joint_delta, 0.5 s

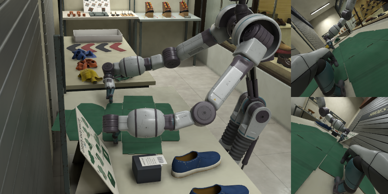R joints 60 24 -32 39 98 -86 -99, 782 -238 18, 0 36 -93, 0 93 36, 34, tips 23 21 139, 23 97 142, 9 54 93. L joints 50 25 -20 55 89 -89 -91, 733 229 18, 0 -35 -94, 1 94 -35, 34, tips 22 -20 139, 23 -96 141, 8 -54 93. Torso joints 546. Base. Camera 692 1938 945, -6 -92 -38, -100 5 3

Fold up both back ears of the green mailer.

R503502483509516510505502t499498502i500499500m500500500 L500496500505499504505502t501502500i500500500m500500500 T498 B500500500
